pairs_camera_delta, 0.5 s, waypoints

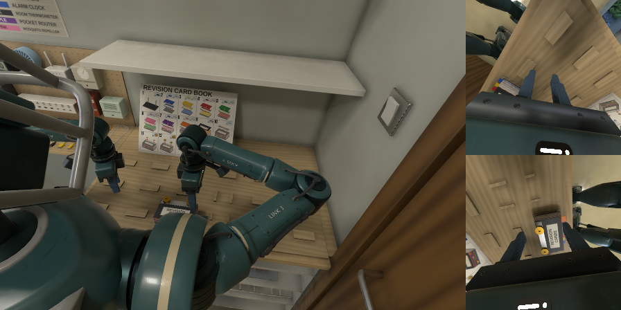R -113 120 705, -6 75 66, -9 65 -75, 74. L -377 95 743, -5 76 65, -35 -63 70, 32. Base. Camera 700, 6 -76 -65

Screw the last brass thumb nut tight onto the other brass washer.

R: position x=+59 y=+2 z=-52 rotation rx=-0.2 ry=+0.0 rz=-0.1 grip=+15 | L: position x=+0 y=+0 z=+0 | base forward=+0 left=+0 turn_left=+0.0
